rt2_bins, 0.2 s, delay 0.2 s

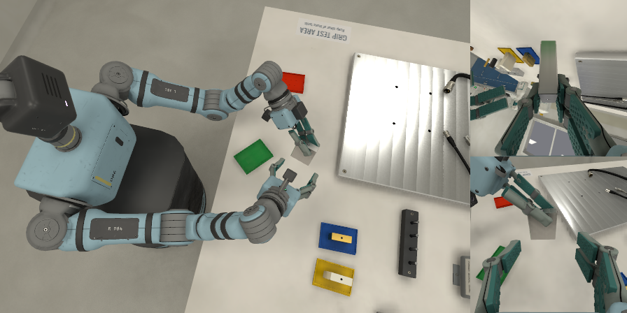R 586 73 202, 33 73 -60, 93 -36 7, 82. L 610 161 179, 66 -44 -61, 34 90 -28, 21. Camera 480 -154 935, -8 30 -95, 97 23 -1

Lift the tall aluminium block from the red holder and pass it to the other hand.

0 128 128 128 128 128 128 81 128 127 128 128 128 128 255
